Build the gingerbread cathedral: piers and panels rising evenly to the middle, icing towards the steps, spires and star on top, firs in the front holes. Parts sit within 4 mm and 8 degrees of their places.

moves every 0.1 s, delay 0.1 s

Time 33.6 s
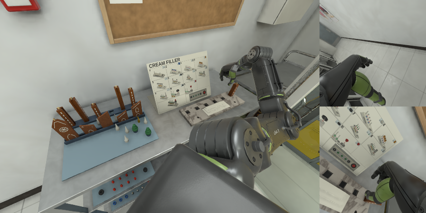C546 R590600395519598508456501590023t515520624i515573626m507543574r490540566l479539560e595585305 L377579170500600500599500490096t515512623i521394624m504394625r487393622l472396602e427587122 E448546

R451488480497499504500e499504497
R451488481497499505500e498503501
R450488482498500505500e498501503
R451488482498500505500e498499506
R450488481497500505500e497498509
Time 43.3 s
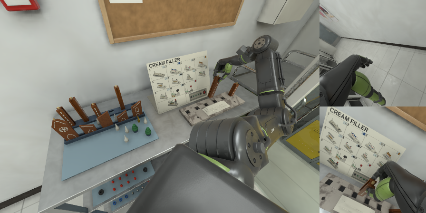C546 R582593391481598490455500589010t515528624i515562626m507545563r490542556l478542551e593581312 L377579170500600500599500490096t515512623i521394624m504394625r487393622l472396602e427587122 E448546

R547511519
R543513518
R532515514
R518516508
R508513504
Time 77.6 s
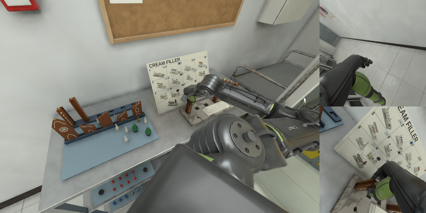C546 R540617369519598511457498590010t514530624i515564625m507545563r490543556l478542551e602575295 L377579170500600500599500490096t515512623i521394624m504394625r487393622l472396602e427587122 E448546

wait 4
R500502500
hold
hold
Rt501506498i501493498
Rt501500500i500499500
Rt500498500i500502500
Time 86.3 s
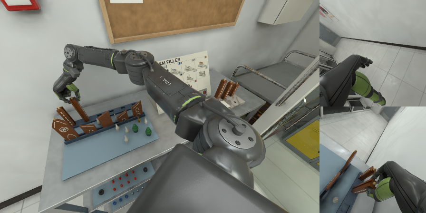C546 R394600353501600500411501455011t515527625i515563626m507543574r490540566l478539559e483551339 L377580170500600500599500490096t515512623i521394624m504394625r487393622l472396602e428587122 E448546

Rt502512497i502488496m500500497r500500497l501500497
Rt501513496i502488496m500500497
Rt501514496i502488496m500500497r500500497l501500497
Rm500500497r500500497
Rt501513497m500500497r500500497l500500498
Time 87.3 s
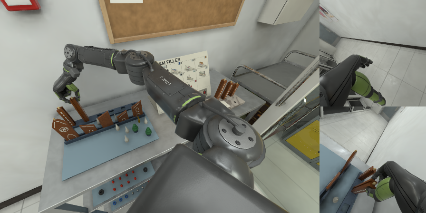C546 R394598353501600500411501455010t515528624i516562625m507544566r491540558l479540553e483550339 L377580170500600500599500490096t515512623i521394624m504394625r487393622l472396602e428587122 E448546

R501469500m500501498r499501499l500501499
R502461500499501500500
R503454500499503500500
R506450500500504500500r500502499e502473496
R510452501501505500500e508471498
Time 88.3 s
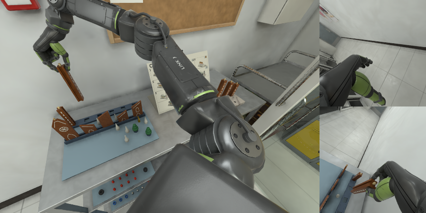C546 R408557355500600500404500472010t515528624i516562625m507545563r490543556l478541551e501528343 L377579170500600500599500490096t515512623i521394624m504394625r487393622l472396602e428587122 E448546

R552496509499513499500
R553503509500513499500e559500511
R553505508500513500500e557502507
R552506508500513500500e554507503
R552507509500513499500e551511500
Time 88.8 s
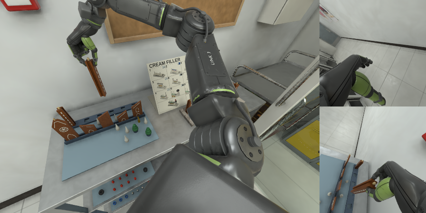C546 R435556360500600500400500496010t515528624i516562625m507545563r490543556l478541551e532529349 L377580170500600500599500490096t515512623i521394624m504394625r487393622l472396602e428587122 E448546

R552506509499513499500e548515498
R552506508499513499500e546516495
R552506509500513499500
R553506509500513499500
R553506509500513500500
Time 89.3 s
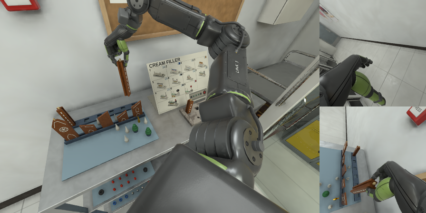C546 R464559365500600500402500522010t515528624i516562625m507545563r490543556l478541551e558539346 L377579170500600500599500490096t515512623i521394624m504394625r487393622l472396602e428587122 E448546

R552506508500513500500
R552506508500513499500
R551506509500513499500
R551506509500513499500
R552506509500513499500
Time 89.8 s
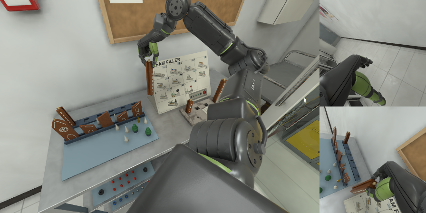C546 R492562370500600500411500546010t515528624i516562625m507545563r490543556l478541551e575555338 L377579170500600500599500490096t515512623i521394624m504394625r487393622l472396602e428587122 E448546

R551506509500513499500
R552506509500513499500e515528484
R552506509500513499500e513527484
R551506509500513499500e510524485
R551506510500513499500
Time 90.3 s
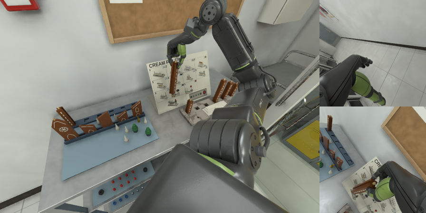C546 R521565375500600500425500567010t515528624i516562625m507545563r490543556l478541551e584570329 L377579170500600500599500490096t515512623i521394624m504394625r487393622l472396602e427587122 E448546

R550506510500512500500e513512482
R551507509500512499500e517506478
R552507509500513499500e519499476
R550510509500512499500
R549515509500510499500
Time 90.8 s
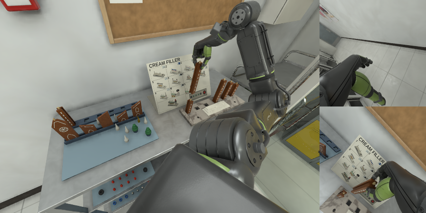C546 R549568380500600499444501583010t515528624i516562625m507545563r490543556l478541551e592574317 L377579170500600500599500490096t515512623i521394624m504394625r487393622l472396602e427587122 E448546

R545521509500508500500
R539529507500506500500
R531535505501505499500e504519480
R521539504501504499500
R511536503500502500500t502513497
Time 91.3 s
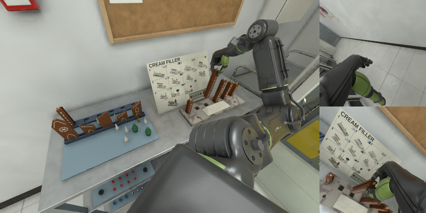C546 R570583384500600500455500589010t515528624i516562625m507545563r490543556l478541551e595582307 L377579170500600500599500490096t515512623i521394624m504394625r487393622l472396602e427587122 E448546

R504527501
R500516500
R499507500
R499502500
hold
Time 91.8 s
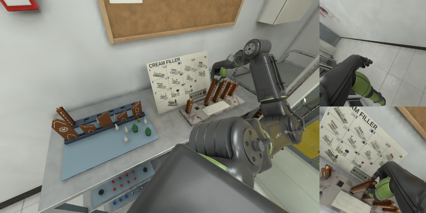C546 R573593385500600499456501590010t516528624i516562625m507545563r490543556l478541551e595585303 L377579170500600500599500490096t515512623i521394624m504394625r487393622l472396602e427587122 E448546

hold
hold
hold
R498501500
hold
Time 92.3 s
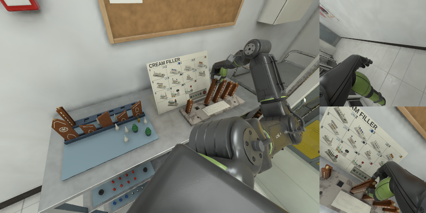C546 R573593384500600499456501590010t516528624i516562625m507545563r490543556l478541551e595585303 L377579170500600500599500490096t515512623i521394624m504394625r487393622l472396602e427587122 E448546

hold
hold
R499504500500500499500
R499507501499500498500
R499506501
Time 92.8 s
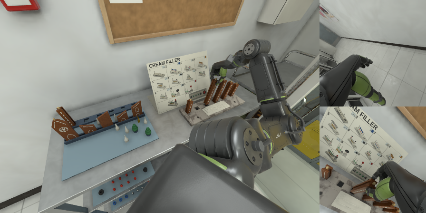C546 R572594384501600499455501590010t516528624i516562625m507545563r490543556l478541551e596585303 L377579170500600500599500490096t515512623i521394624m504394625r487393622l472396602e427587122 E448546

hold
hold
hold
R500501500
R500502500500501499500
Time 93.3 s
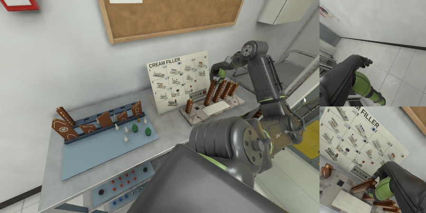C546 R572595385502600499456502590010t516528624i516562625m507545563r490543556l478541551e596585303 L377579170500600500599500490096t515512623i521394624m504394625r487393622l472396602e427587122 E448546

R501505501
R500507501
R500507501
R500506500
R500507500
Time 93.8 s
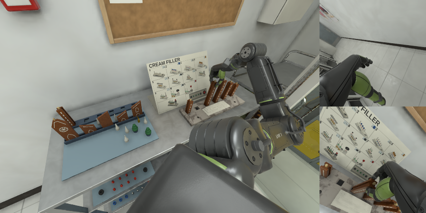C546 R573597385503600499456502590010t516528624i516562625m507545563r490543556l478541551e596586302 L377579170500600500599500490096t515512623i521394624m504394625r487393622l472396602e427587122 E448546

R499507500e498505499
R499505500
Rt501514496i502489497
hold
hold
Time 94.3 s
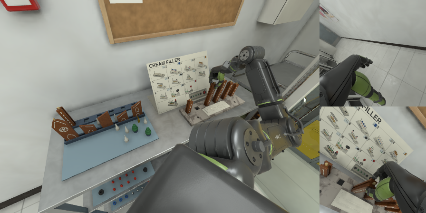C546 R573599385503600499456502590010t516528624i516562625m507545563r490543556l478541551e595587301 L377579170500600500599500490096t515512623i521394624m504394625r487393622l472396602e427587122 E448546

Rt500507498i500494498
Rt500499500i500499500
Rt500497500i500502500
Rt500496500i500504500
Rt500492500i500510500m500500502r500499502l500499502
Rt500494500m500500506r500497503l500499504
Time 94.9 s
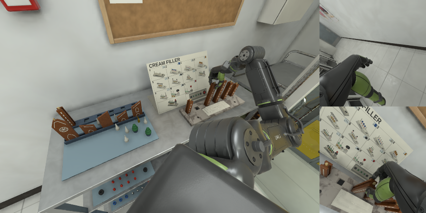C546 R573599385503600499456502590018t516523624i516568626m507545564r490543556l478541552e595587301 L377579170500600500599500490096t515512623i521394624m504394625r487393622l472396602e427587122 E448546

Rm499498507r500498506l500499503
Rt499500500i499501500m499499507r500499503l501499505
Rm500500505r500500502
Rr500500502l501499504
Rm500500502l500500502
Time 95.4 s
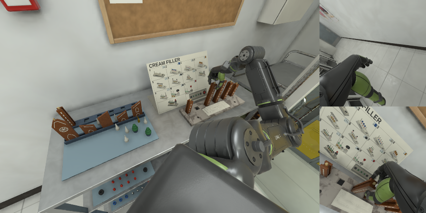C546 R573599385503600499456502590023t515520624i515573626m507544573r490540563l479539559e595587301 L377579170500600500599500490096t515512623i521394624m504394625r487393622l472396602e427587122 E448546

Rr500500502
Rr500500502
R499496500r500500502
R498488500r500500502
R491484498
R478485494
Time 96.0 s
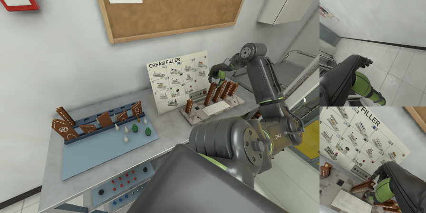C546 R571595384503600499456502590023t515520624i515573626m506543574r490540566l478539559e595585303 L377579170500600500599500490096t515512623i521394624m504394625r487393622l472396602e427587122 E448546

R465489489e498499506
R456495486e497501506
R451500485e497500506
R450502484e497498508
R450502485e496496511
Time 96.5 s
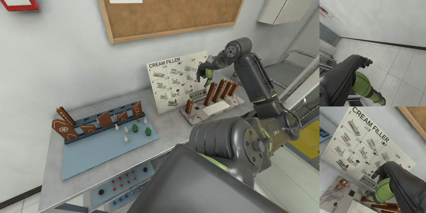C546 R548592377503600499456502590023t515520624i515573626m506543574r490540566l479539559e594585306 L377579170500600500599500490096t515512623i521394624m504394625r487393622l472396602e427587122 E448546

R450502485e495493515
R450502485e495490518
R450502484e493487522
R450501484499499501500e491483525
R451501485e488479528
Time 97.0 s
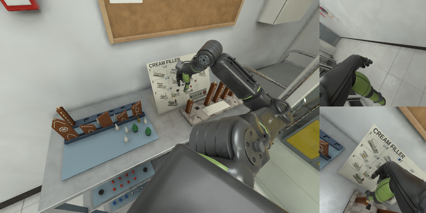C546 R521592368503600499456502590023t515520624i515573626m506543574r490540566l479539559e591578317 L377579170500600500599500490096t515512623i521394624m504394625r487393622l472396602e427587122 E448546

R450502485e485475531
R450502485e480471533
R451501485
R450501485
R450502485
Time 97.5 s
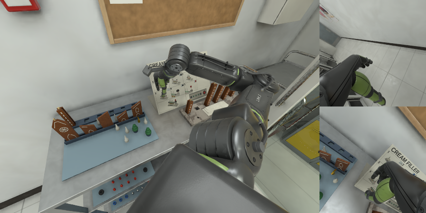C546 R493592360502600499455502589023t515520624i515573626m506543574r490540566l479539559e578561335 L377580170500600500599500490096t515512623i521394624m504394625r487393622l472396602e428587122 E448546

R451502485
R451502485
R450501485501500501500
R450501484e444465516
R450501484
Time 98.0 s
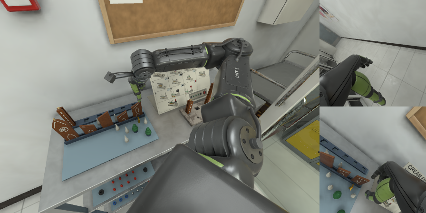C546 R466593351502600499455501589023t515520624i515573626m506543574r490540566l479539559e551540348 L377580170500600500599500490096t515512623i521394624m504394625r487393622l472396602e428587122 E448546

R451500485
R450501486500500501500
R450502488
R449501490e446488495
R449500491e449491492
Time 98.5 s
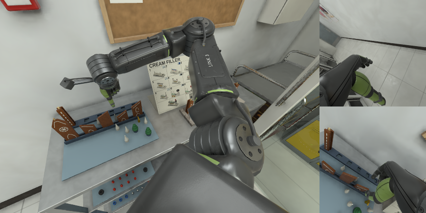C546 R439593344501600499455501589023t515520624i515573626m506543574r490540566l479539559e520530349 L377579170500600500599500490096t515512623i521394624m504394625r487393622l472396602e428587122 E448546

R449501493e451497490
R450502495e454501488
R450501498501500502500e455501485
R450501500e457503483
R449501502e458508481
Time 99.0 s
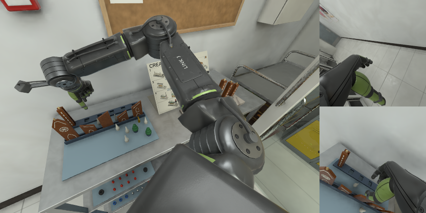C546 R410593342500600500455500589023t515520624i515573626m506543574r490540566l479539559e494530341 L377580170500600500599500490096t515512623i521394624m504394625r487393622l472396602e428587122 E448546

R449501504e458511478
R449500505500499501500e458513475
R453502505e460516473
R457506506e462518470
R467510505501500501500
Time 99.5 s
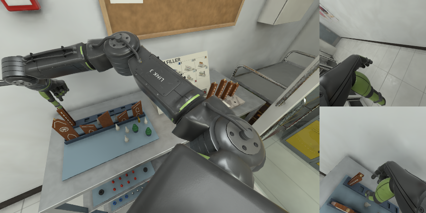C546 R383594343501600499455501589023t515521624i515573626m506543574r490540566l479539559e471538326 L377580170500600500599500490096t515512623i521394624m504394625r487393622l472396602e428587122 E448546

R481512503
R493511503
hold
hold
R501500501
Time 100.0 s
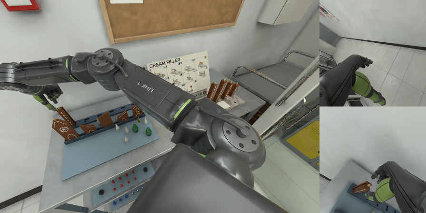C546 R377598344500600500455500589023t515521624i515573626m506543574r490540566l479539559e466543321 L377580170500600500599500490096t515512623i521394624m504394625r487393622l472396602e428587122 E448546

hold
hold
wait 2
R503500501
R504500501
hold
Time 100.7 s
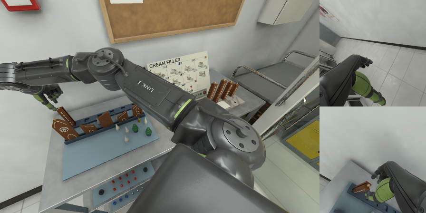C546 R378598344500600500455500589023t515521624i515573626m506543574r490540566l479539559e466543322 L377580170500600500599500490096t515512623i521394624m504394625r487393622l472396602e428587122 E448546

hold
hold
R501508501
R501515502
R501520502
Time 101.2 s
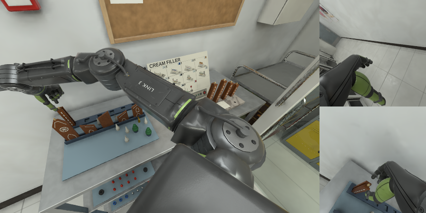C546 R378601345500600500455500589023t515521624i515573626m506543574r490540566l479539559e466544322 L377580170500600500599500490096t515512623i521394624m504394625r487393622l472396602e428587122 E448546

R501521501
R501517500500500501500
R501512500
hold
R501502500
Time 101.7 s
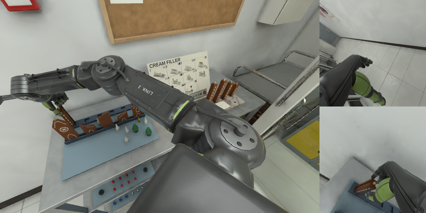C546 R378609345500600500455500589023t515521624i515573626m506543574r490540566l479539559e466548322 L377580170500600500599500490096t515512623i521394624m504394625r487393622l472396602e428587122 E448546

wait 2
Rt500505500i500494500
hold
Rt500505500i500493500
Rt500504500i500493500
Rt500504500i501493500
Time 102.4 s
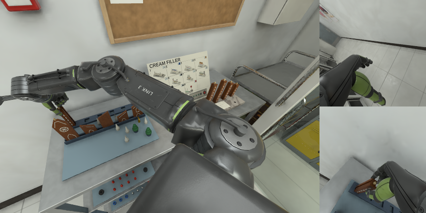C546 R378608345499600500455500589014t515526624i515567626m506543574r490540566l479539559e466548322 L377580170500600500599500490096t515512623i521394624m504394625r487393622l472396602e428587122 E448546

Rt500504500i501493500
Rt500502500i500496499
Rt501507498i501492497m500500499r500500499l500500499
Rt501512496i502488495m500500497r500500497l501500497
Rt501514496i502487496
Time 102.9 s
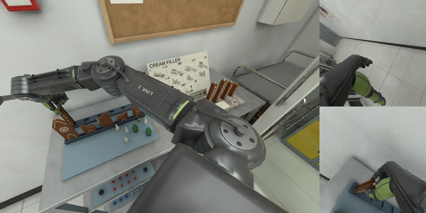C546 R378608345499600500455500589011t515527624i515562626m506543574r490540565l478539559e466548322 L377580170500600500599500490096t515512623i521394624m504394625r487393622l472396602e428587122 E448546

Rm500500497r500500497l501501497
Rm500500497r500500497
Rm500500497r500500497l500500498
Rm500500497r500500497l500500498
hold
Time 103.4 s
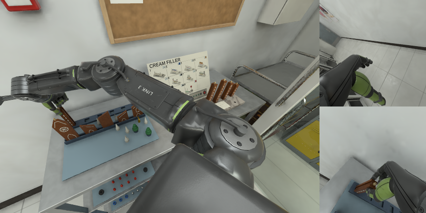C546 R378609345499600500455500589010t515527624i515561626m506544569r490540560l479540555e466548322 L377580170500600500599500490096t515512623i521394624m504394625r487393622l472396602e428587122 E448546

R501496500m500500497r500501497l500501498
R501488500
R502478500m500500497l500501498
R502470501m500500497r499501499
R505463501e504478500
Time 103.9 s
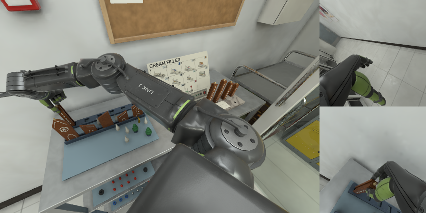C546 R378602345499600500455500589010t515527624i515561626m507544565r490541557l478541552e467544322 L377580170500600500599500490096t515512623i521394624m504394625r487393622l472396602e428587122 E448546

R509456502m500501499r499501499e508473502
R516454503e513471507
R523457504
R531464506
R538472507
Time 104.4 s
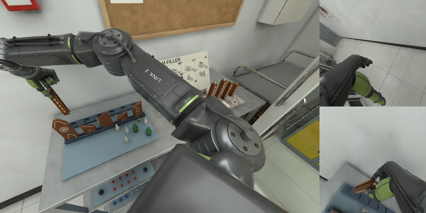C546 R385578346499600500455499589010t515527624i515561626m507545563r490542556l478541551e476529328 L377580170500600500599500490096t515512623i521394624m504394625r487393622l472396602e428587122 E448546

R545481508
R550489509
R552494509499501499500e547490522
R553498509e548493520
R553500509e549498518
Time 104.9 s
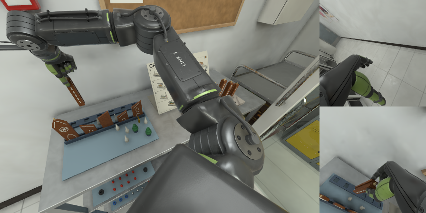C546 R410570351499600500455500590010t515527624i515561626m507545563r490542556l478541551e501523341 L377580170500600500599500490096t515512623i521394624m504394625r487393622l472396602e428587122 E448546

R553501510e550501515
R553501510
R553501509
R552501509
R553501509
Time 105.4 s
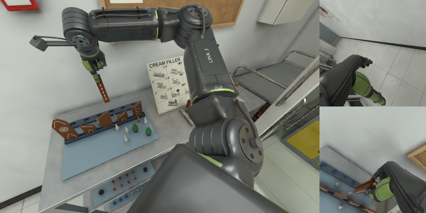C546 R439570356499600500456500590010t515528624i515561626m507545563r490542556l478541551e529526348 L377580170500600500599500490096t515512623i521394624m504394625r487393622l472396602e428587122 E448546

R552501509
R551501509t502514497r500501499
R551500509
R552500509
R552500509
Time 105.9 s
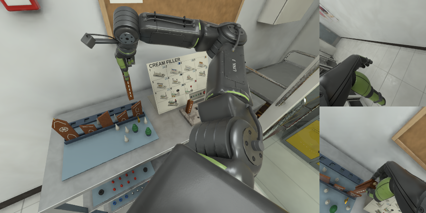C546 R467570361499600500456500590010t515528624i515562626m507545563r490543556l478541551e556539346 L377579170500600500599500490096t515512623i521394624m504394625r487393622l472396602e428587122 E448546

R552501509
R552501509
R552500509
R551501508
R551501509e523538480
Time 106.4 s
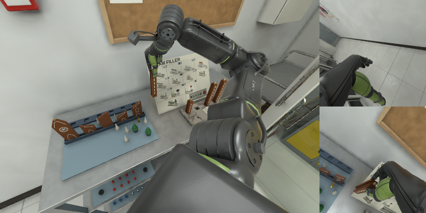C546 R496569366499600500456500590010t516528624i515562626m507545563r490543556l478541551e577558336 L377579170500600500599500490096t515512623i521394624m504394625r487393622l472396602e428587122 E448546

R551501509e518535480
R551500509e515532480
R552501509500500499500e516526478
R550502509e518517476
R550505509e520510473
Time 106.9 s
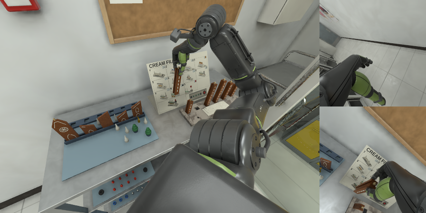C546 R524570371499600500456500590010t516528624i515562626m507545563r490543556l478541551e586574324 L377580170500600500599500490096t515512623i521394624m504394625r487393622l472396602e427587122 E448546

R549509509e522505469
R546515509e520506468
R541523508
R533532506
R525540505
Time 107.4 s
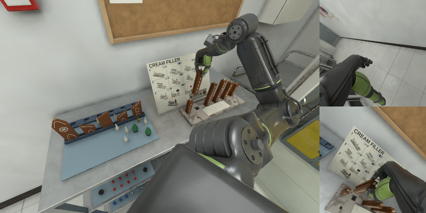C546 R549578376500600499456500590010t516528624i515562626m507545563r490543556l478541551e595579308 L377579170500600500599500490096t515512623i521394624m504394625r487393622l472396602e427587122 E448546

R517543503e504520474
R510544502e501521477
R504538501e500516482
R501527500e500511487
R500516500
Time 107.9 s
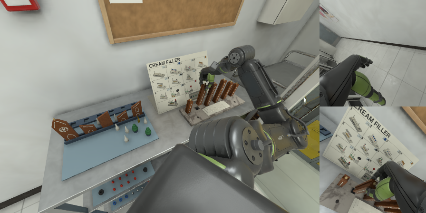C546 R556599377500600499456501590010t516528624i515562626m507545563r490543556l478541551e596588297 L377579170500600500599500490096t515512623i521394624m504394625r487393622l472396602e427587122 E448546

R499507500
hold
hold
hold
hold
hold
